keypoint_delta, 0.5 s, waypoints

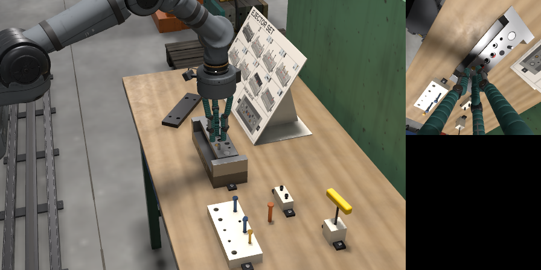R 19 847 1248, 1 100 0, -14 0 99, 19. Base. Camera 966, -1 56 83, 100 2 0

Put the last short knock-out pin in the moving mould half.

R523473400493499491503499506 B500499500
